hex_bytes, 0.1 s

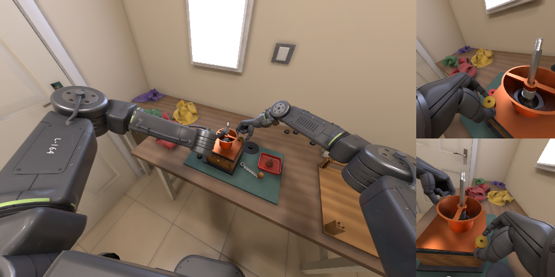R 149 447 455, -33 90 -28, -64 0 76, 18, tips 13 17 104, 13 58 105, 5 36 62, -8 33 55, -18 32 50. L 5 446 409, 37 90 25, 57 -1 -82, 14, tips 12 -21 104, 12 -58 105, 5 -36 62, -8 -34 55, -18 -33 49. Base. Camera 576, 0 70 71, 100 0 0

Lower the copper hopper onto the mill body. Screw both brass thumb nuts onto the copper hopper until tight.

7FD7F97FE800800800CDE800800800800800800800800800800800800800800800800800800800800800D44800800800801812801800800800800800800800800800800800800
